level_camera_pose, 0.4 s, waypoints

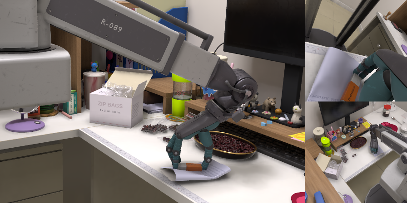R 106 419 1028, -1 100 0, -100 -1 0, 57, tips 16 10 123, 21 82 123, 4 82 123, -13 73 120, -28 74 108. Camera 1189, 1 25 97, 100 -4 0
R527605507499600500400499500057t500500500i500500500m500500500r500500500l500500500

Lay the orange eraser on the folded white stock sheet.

R526606507499600500400499500042t500516497i500486499m500492499r500501500
